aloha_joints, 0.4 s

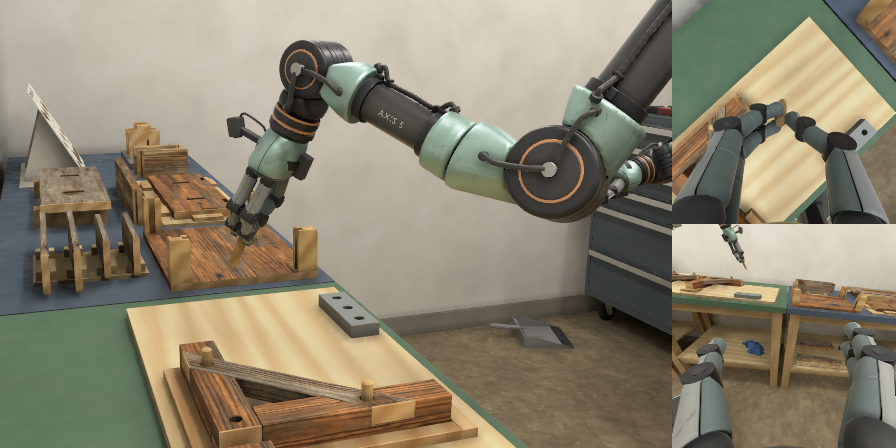R joints -16 49 64 -32 74 141, 405 -417 996, 58 80 -16, 81 -56 14, 126, tips 0 -75 146, 12 74 147, -12 74 147. L joints 22 16 91 14 -88 97, 618 344 1041, 43 4 -90, 12 -99 1, 2, tips 0 10 145, 12 -8 146, -12 -10 147. Torso joints 877. Base. Camera -32 1158 1304, 52 -82 -24, -84 -54 1
[0.386, 0.287, 1.595, 0.243, -1.530, 1.687, 0.01, 0.000, 0.010, 0.145, 0.012, -0.008, 0.146, -0.012, -0.010, 0.147, -0.286, 0.851, 1.113, -0.566, 1.298, 2.459, 1.00, 0.000, -0.075, 0.146, 0.012, 0.074, 0.147, -0.012, 0.074, 0.147, 0.877, 0.000, 0.000, 0.000]

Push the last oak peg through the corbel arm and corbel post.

[0.340, 0.537, 1.562, 0.434, -1.543, 1.668, 0.00, 0.000, 0.006, 0.144, 0.012, -0.006, 0.145, -0.012, -0.006, 0.145, -0.286, 0.851, 1.112, -0.566, 1.297, 2.459, 1.00, 0.000, -0.075, 0.146, 0.012, 0.074, 0.147, -0.012, 0.074, 0.147, 0.877, 0.000, 0.000, 0.000]
